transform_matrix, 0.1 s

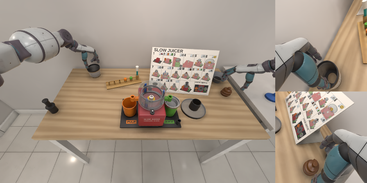R 760 -627 106, 0 2 -100, 77 64 1, 95, tips 21 0 153, 34 115 155, 9 116 155. L 967 348 118, 0 0 -100, -76 65 0, 57, tips 21 -13 156, 26 -109 158, 7 -70 135. Base. Head 0 48. Camera 203 0 643, 67 0 -74, 0 -100 0
right matrix: -0.643 0.766 -0.003 0.760 0.766 0.643 0.016 -0.627 0.014 0.008 -1.000 0.106; gripper: 0.095; thumb: 0.021 0.000 0.153; index: 0.034 0.115 0.155; middle: 0.009 0.116 0.155
left matrix: -0.647 -0.763 -0.004 0.967 -0.763 0.647 0.000 0.348 0.003 0.003 -1.000 0.118; gripper: 0.057; thumb: 0.021 -0.013 0.156; index: 0.026 -0.109 0.158; middle: 0.007 -0.070 0.135
base: 0.000 0.000 0.000
head: -0.001 0.837

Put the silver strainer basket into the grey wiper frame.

left matrix: -0.648 -0.762 -0.004 0.967 -0.762 0.648 -0.002 0.347 0.004 0.002 -1.000 0.118; gripper: 0.117; thumb: 0.022 0.013 0.152; index: 0.034 -0.130 0.153; middle: 0.009 -0.121 0.154
head: 0.000 0.836
